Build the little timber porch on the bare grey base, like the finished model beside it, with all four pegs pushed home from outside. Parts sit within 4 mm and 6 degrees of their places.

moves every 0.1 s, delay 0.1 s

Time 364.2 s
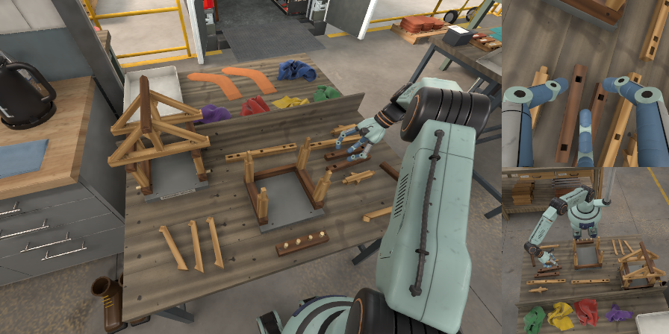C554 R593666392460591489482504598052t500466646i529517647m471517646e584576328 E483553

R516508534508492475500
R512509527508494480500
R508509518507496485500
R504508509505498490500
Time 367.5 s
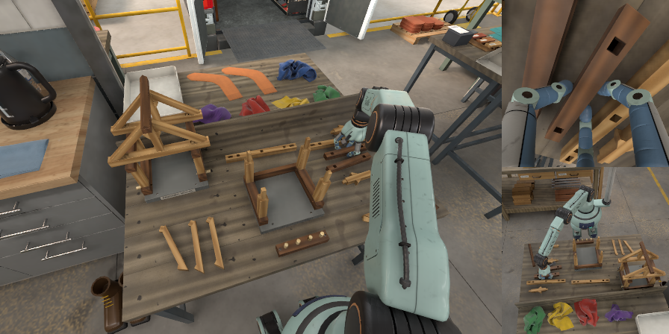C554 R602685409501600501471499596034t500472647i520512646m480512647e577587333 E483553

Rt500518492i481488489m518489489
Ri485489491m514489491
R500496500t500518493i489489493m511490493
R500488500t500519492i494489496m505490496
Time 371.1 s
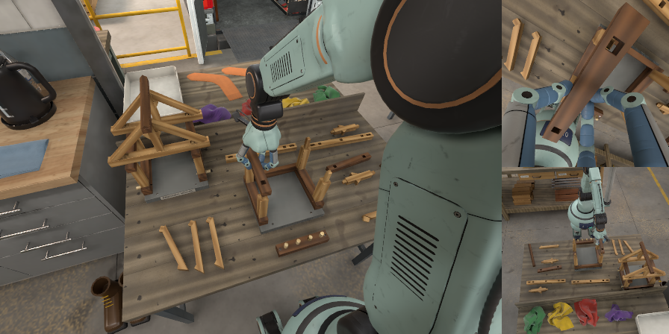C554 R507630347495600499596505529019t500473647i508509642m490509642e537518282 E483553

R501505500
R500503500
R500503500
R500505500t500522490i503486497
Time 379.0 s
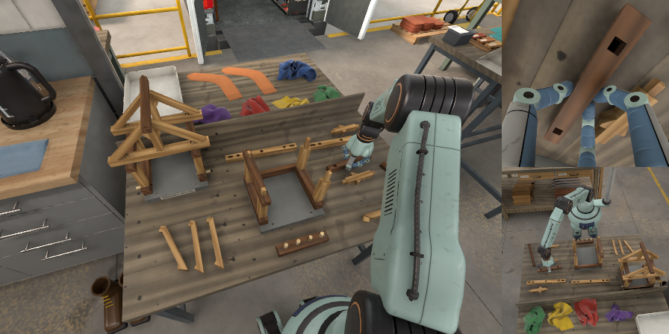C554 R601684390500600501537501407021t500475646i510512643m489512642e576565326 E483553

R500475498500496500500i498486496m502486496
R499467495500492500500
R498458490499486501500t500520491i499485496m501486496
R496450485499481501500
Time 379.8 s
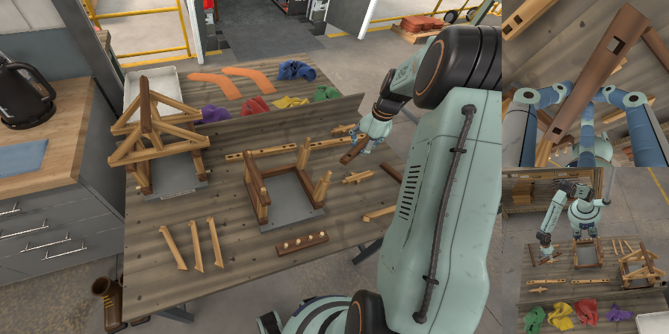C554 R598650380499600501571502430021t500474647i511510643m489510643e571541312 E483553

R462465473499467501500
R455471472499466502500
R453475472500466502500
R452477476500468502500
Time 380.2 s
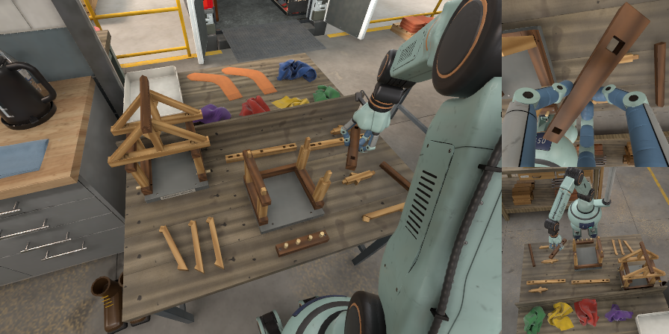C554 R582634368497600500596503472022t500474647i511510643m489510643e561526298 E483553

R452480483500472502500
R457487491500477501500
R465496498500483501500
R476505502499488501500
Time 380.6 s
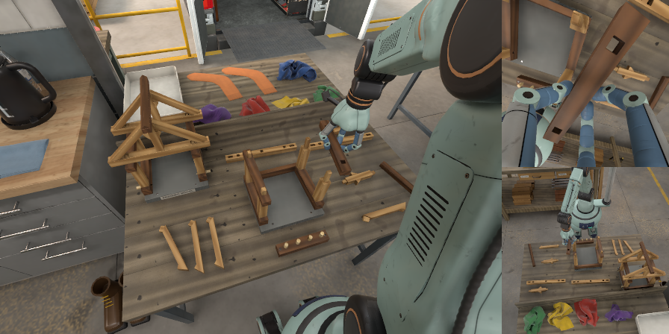C553 R560626360496600500598503518022t500474647i511510643m489510643e551519287 E483553

R487512503499491501500
R494512502500495501500
R498506500500498501500t500523489i503485497m497486497
hold
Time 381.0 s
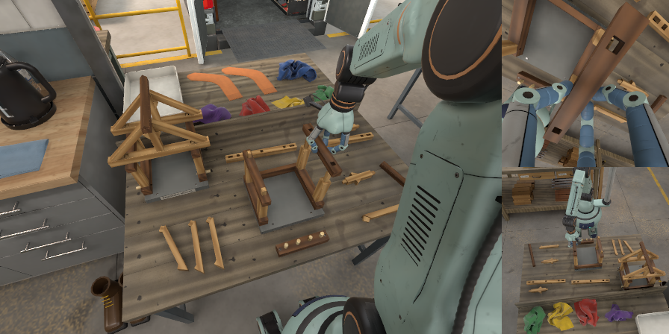C554 R555630361496600499596505529022t500474647i511510643m489510643e551520289 E483553

R500500500
hold
hold
R501502499501500501500
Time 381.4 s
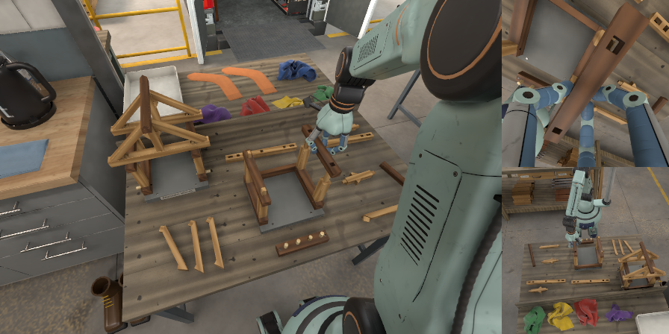C554 R555630361495600499596505529022t500474647i511510643m488510643e551520289 E483553

R501504499
R501504500501500501500
R500504500
R500504500
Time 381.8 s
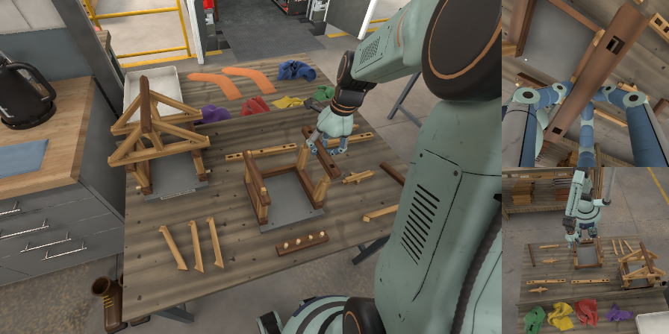C554 R555632361494600500595506529022t500474647i511510643m488510643e551520290 E483553

R500504500
R500507500
R500510500
R500511500
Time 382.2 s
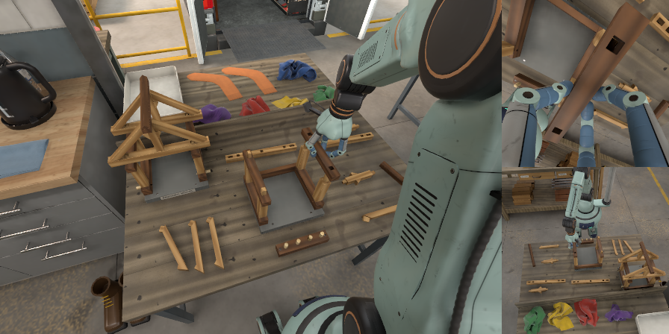C554 R555635361494600500595506529022t500474647i511510643m488510643e551521291 E483553

R500511500
R500511500
R500511500
R500512500
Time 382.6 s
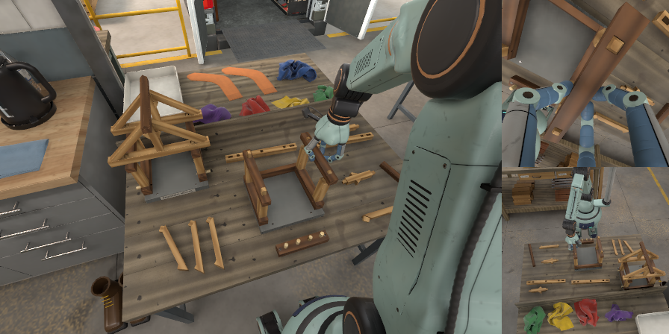C554 R555640361494600500595506529022t500474647i511510643m488510643e551523294 E483553

R499511500
R499507500
R500504500
hold
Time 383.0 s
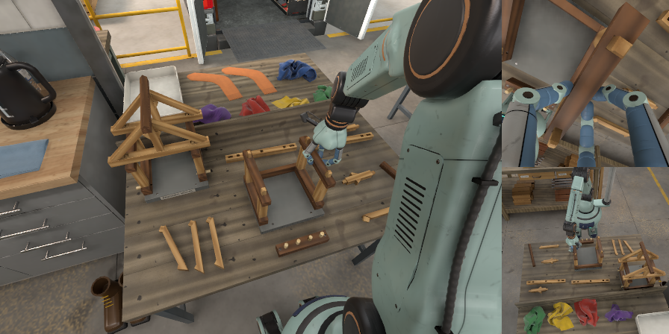C554 R555644361494600500595506529022t500474647i511510643m488510643e551524296 E483553

hold
R500501500t500518493i500492499m500493499
Rt500506498i500497500m500497500
Rt500499500i501500500m499500500
Rt500496500i503501500m497501500
Rt500495500i505502500m495502500
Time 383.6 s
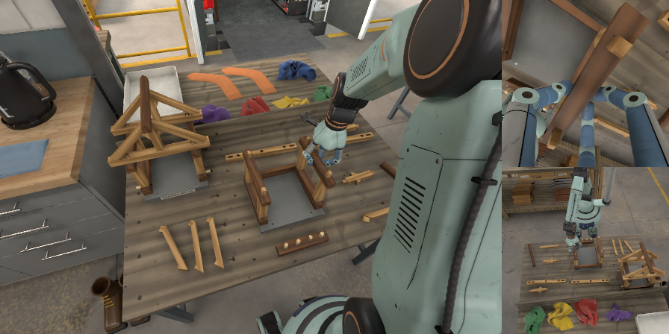C554 R555644361494600500595506529025t500471647i512511643m488511643e552524296 E483553

Rt500491499i516506502m485506502
Rt500494500i516506503m485506503
Rt500498500m488504503
R500499500t500502500i506502501
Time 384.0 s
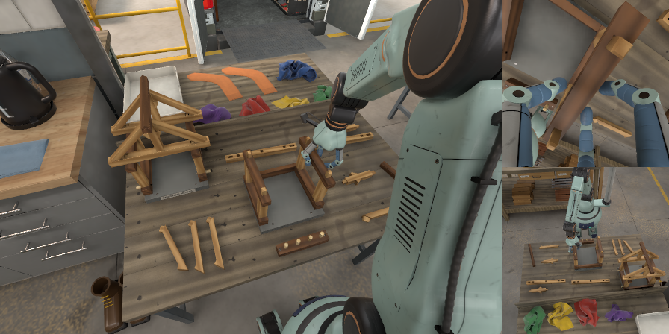C554 R555644361494600500595506529050t500464647i527517646m474517646e552524296 E483553

R501491500t500502500
R501483500
R502475500500499500500
R502471501500498500500m499500500
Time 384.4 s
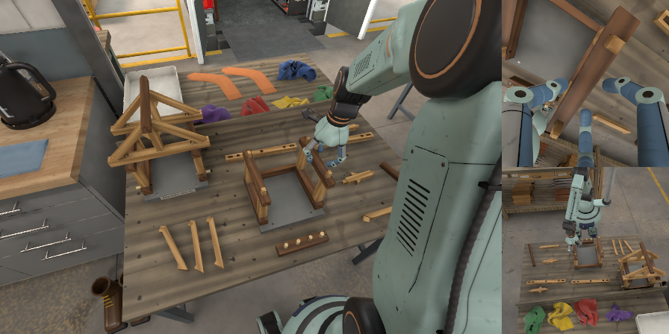C554 R555637361494600500595506530051t500466647i529517646m471517646e551522292 E483553

R499474503500494500500
R494479506500489499500
R486486514501485499500
R477492523501482500500
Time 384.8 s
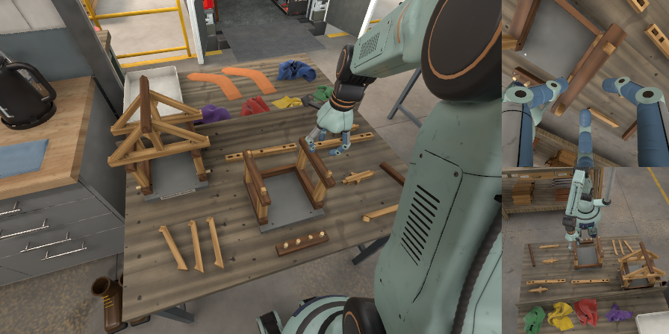C553 R552627364495600500590505544052t500466647i529517646m471517646e550521290 E483553

R469498532501477500500
R463502539501472499500
R460504542501469499500
R459508542501467499500
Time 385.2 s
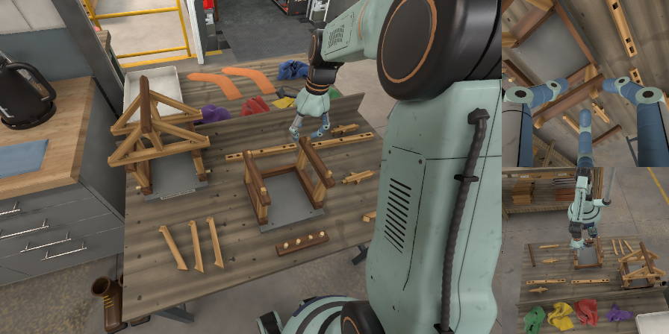C554 R537627380496600499565503576052t500466647i529517646m471517646e545529302 E483553

R463517538502468500500
R466528535502469500500
R471539531502470499500
R475548527501472499500
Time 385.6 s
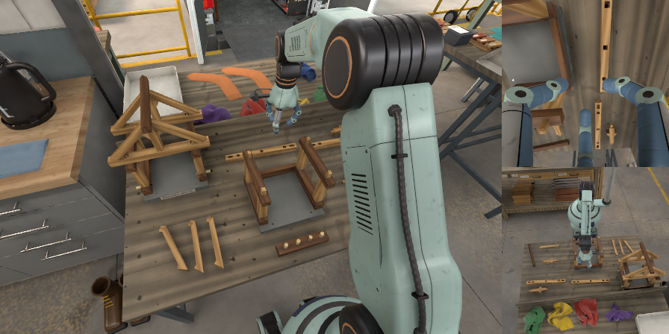C554 R522639396498600499522501598052t500466647i529517646m471517646e537545317 E483553

R479552523501474500500
R483554520502476500500
R487550515502481500500
R491542511501486500500
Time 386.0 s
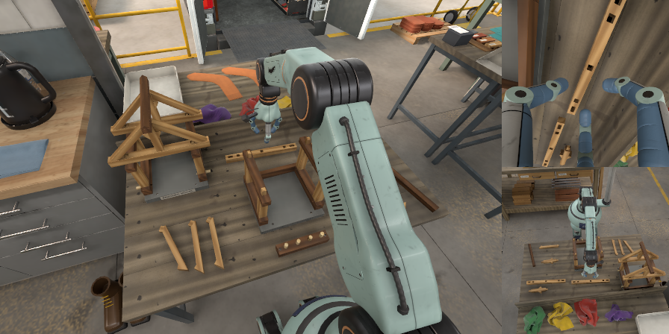C554 R514661405500600500486500599052t500466647i529517646m471517646e532564327 E483553

R494532507501491500500
R497522504501495500500
R499511501
hold
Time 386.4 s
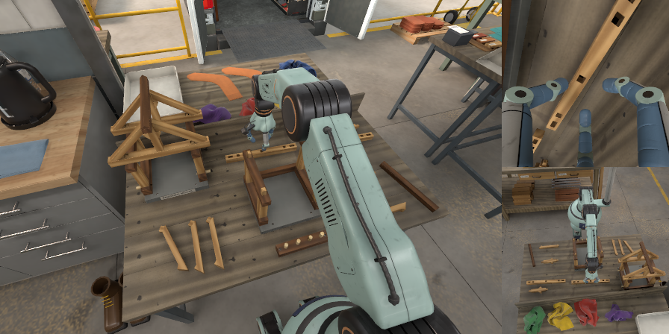C554 R512672407500600500477500597052t500466647i529517646m471517646e531572330 E483553

hold
R501500500
hold
R500500500
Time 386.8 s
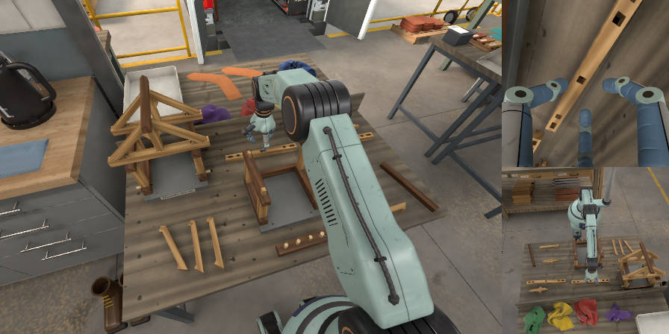C554 R512672407500600500477499597052t500466647i529517646m471517646e531572330 E483553

R500503500
R500509500
R500515500
R500518500501499499500
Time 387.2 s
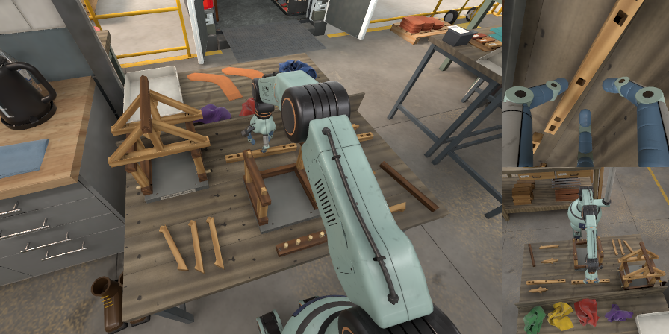C554 R512675407500600500477500597052t500466647i529517646m471517646e530574331 E483553

R500517500
R500515500500500500500
R500514500
R500513500
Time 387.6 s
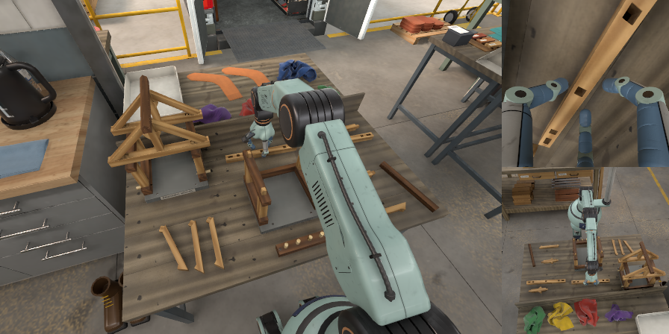C554 R512682407500600501476499597052t500466647i529517646m471517646e530578332 E483553

R500510500
hold
hold
hold
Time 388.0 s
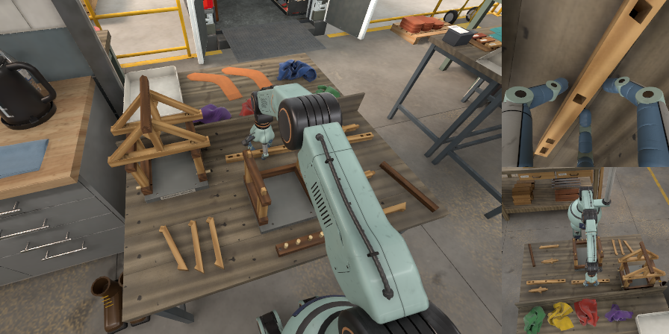C554 R512685407500600501476499597052t500466647i529517646m471517646e530580333 E483553

hold
Rt500512500i491494500m510494500
hold
Rt500513499i491494500m510494500
Rt500499499i490494500m509495500
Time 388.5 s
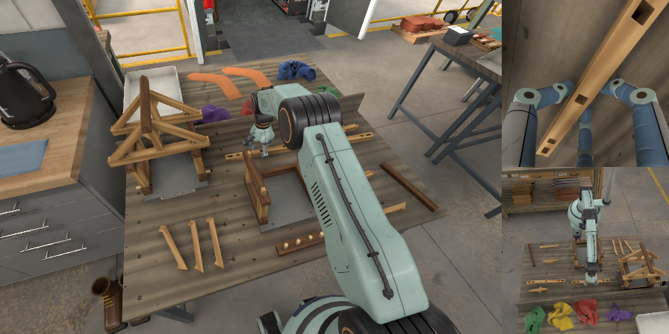C554 R512685407500600501476499597035t500475647i522513646m478513647e530580333 E483553

Rt500507497i494496497m506496497
Rt500514494i488492493m512491492
Rt500521491i486490490m515489489
Ri489489492m512489492
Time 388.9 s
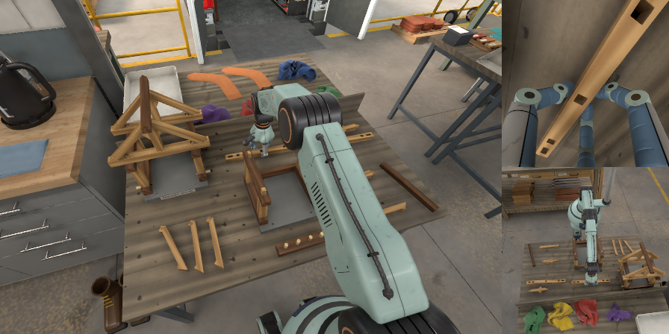C554 R512685407500600501476499597022t500476646i513511643m488511643e530580333 E483553

R500495500t500521490i492488494m508487494
R500488500t500519492i490490494m510489494
R500480500
R500475500
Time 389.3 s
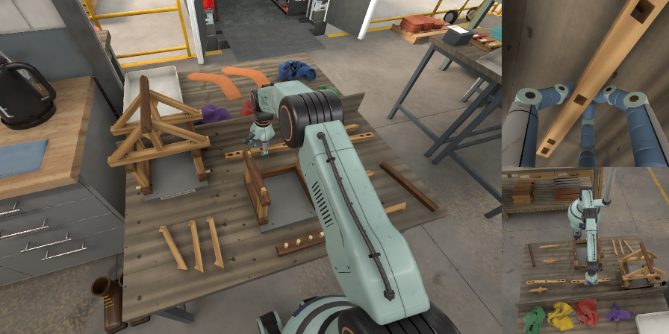C554 R512680407500600501476499597018t500477646i508511642m492511642e530577332 E483553

R501467501
R503458501
R505450499
R507445494499499500500
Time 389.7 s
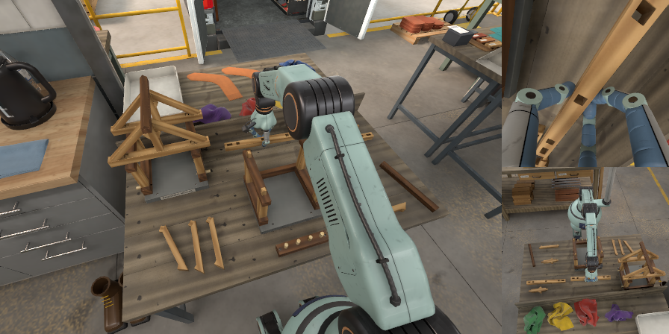C554 R513662407500600501476499597017t500477647i508511642m493511642e532566328 E483553

R509445485
R511448475498498499500
R512452466497497499500
R513457459497498500500i494489494
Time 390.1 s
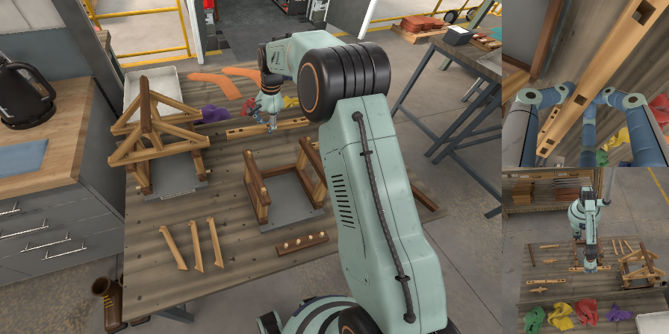C554 R518639397501600499473501596017t500477647i508511642m493511642e535547318 E483553

R513463456497498500500
R511470457
R508480462498499499500
R505490469
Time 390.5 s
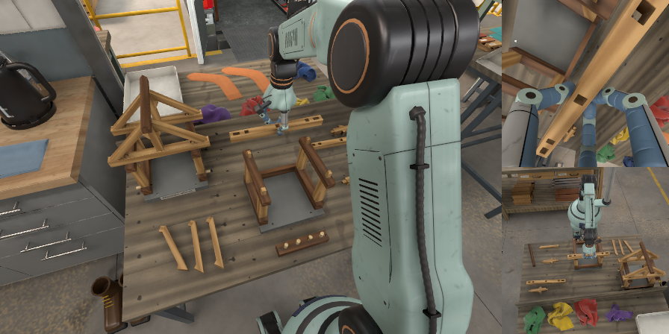C553 R522626378501600497471503596017t500477647i508511642m493511642e538530302 E483553

R503501478
R502510488i494488494m506488494
R501511495
R500506499
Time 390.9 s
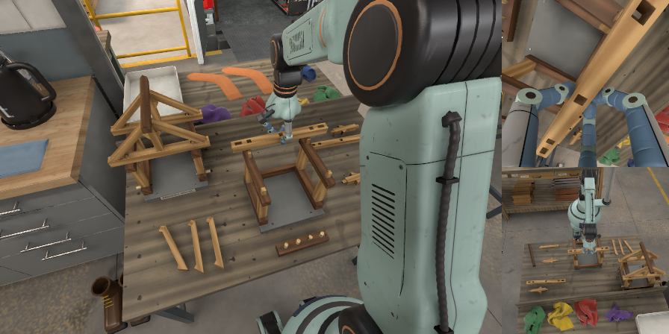C554 R523629372501600496471504596017t500477647i508511642m493511642e539527299 E483553

hold
hold
hold
R500503500498499499500
R499506500497499499500
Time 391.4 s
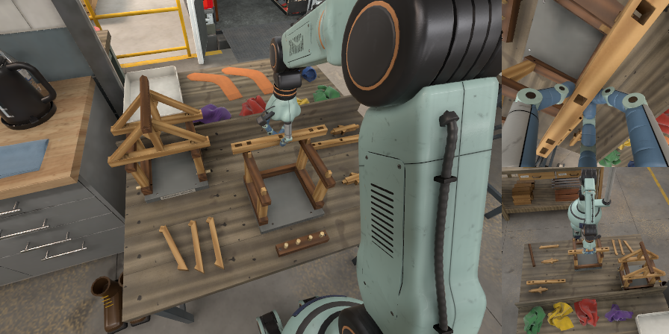C554 R523629372502600496471505596017t500477647i508511642m493511642e538528300 E483553

R499507500498499499500
R500505500
R500503500
R500504500
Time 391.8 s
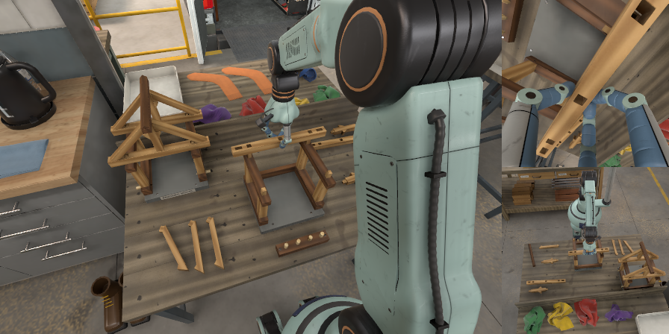C554 R523632372503600493470507595017t500477647i508511642m493511642e538529301 E483553

R500507500
R500509500
R500510500m505487494
R500510500
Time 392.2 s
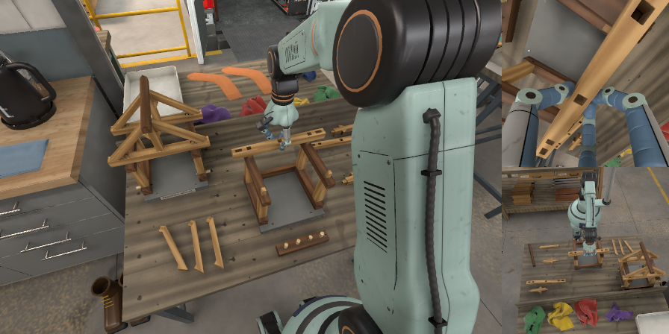C554 R523635372503600493470507595017t500477647i508511642m493511642e538530303 E483553

R500507500
R500504500
hold
Rt500520491i495488495m505487495
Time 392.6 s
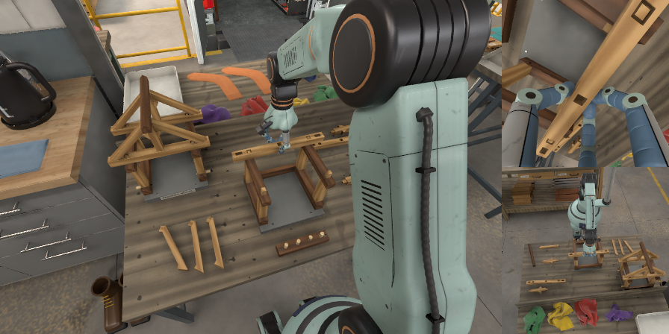C554 R523638372503600493470507595017t500477647i508511642m493511642e537531304 E483553

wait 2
Rt500510496i497494497m503495497
R500501500t500499500i499500500m500500499
Rt500498500i502501500m498501500
Rt500496500i504502501m496502501
Rt500491499i513505502m486505502
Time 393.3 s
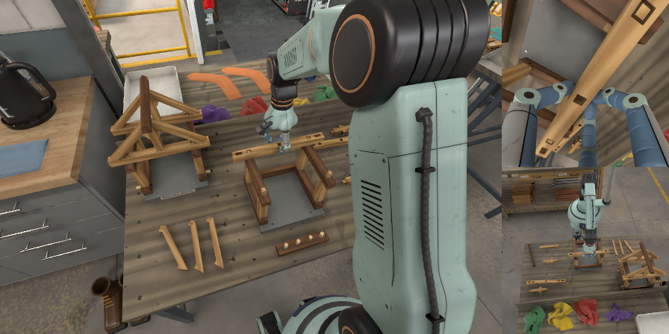C554 R523638372503600493470507595022t500473647i509512642m491512642e537531304 E483553

Rt500490499i517505503m483505503
Rt500496500i514503503m485503503
Ri509501503
R500495500i505500502m495500502
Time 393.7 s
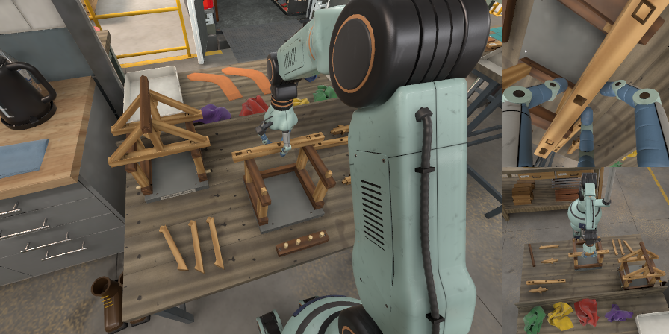C554 R523638372503600493470507595046t500466647i525516645m475516645e537531304 E483553

R500488501
R500481502
R501477502i501500500
R505478505
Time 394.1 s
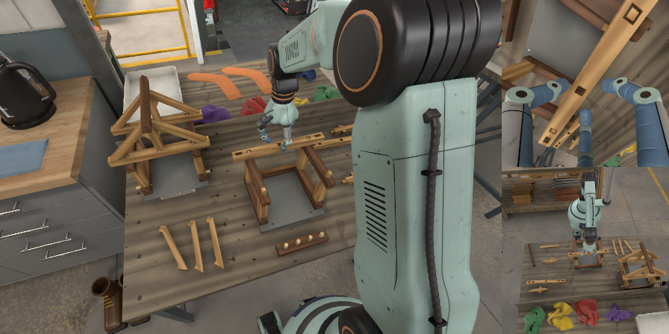C554 R523631372503600493470507595049t500467647i527516646m472516647e538529301 E483553

R512483511
R521489518500500501500
R531494523
R539499528501501501500
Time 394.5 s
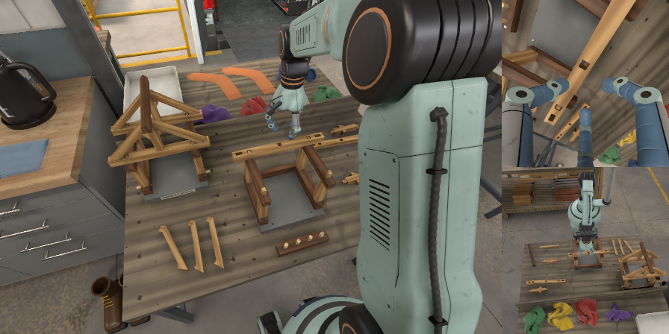C554 R532625380502600493470507595049t500467647i528516646m472516647e542531304 E483553

R544503532
R547505533501500500500
R547506533502500500500
R547507533
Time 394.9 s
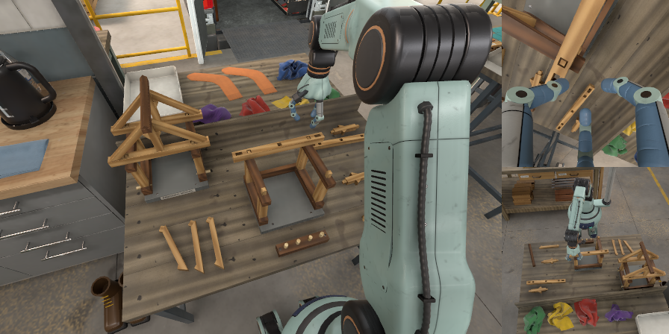C554 R550626392501600494470506595049t500467647i528516646m472516647e548537311 E483553

R545509531502501500500
R540516528502501501500
R535524525503500500500
R527533519
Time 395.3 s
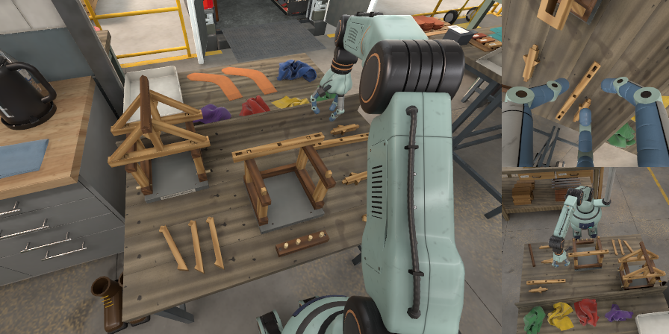C554 R570634406500600497471503596049t500467647i528516646m472516647e559554324 E483553

R521543514502500500500
R516550511
R512553508502501500500
R508551506
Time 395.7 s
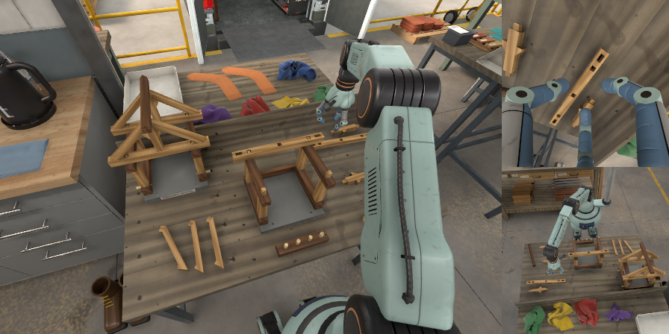C554 R578652411500600499471501596049t500467647i528516646m472516647e563565329 E483553

R505543504
R503534502
R502525501
R501514500501500500500
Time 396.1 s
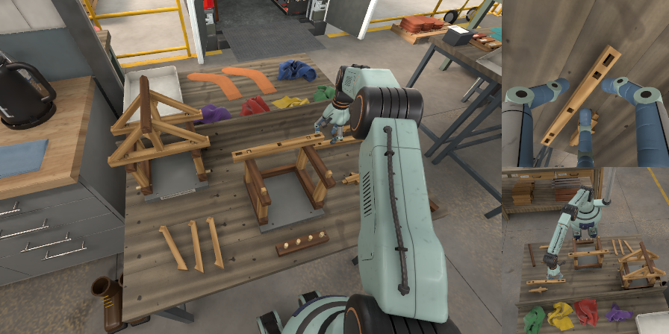C554 R580670413500600500472500596049t500467647i528516646m472516647e565578333 E483553

R500506500
hold
hold
R500500500 B501499500
B504494500
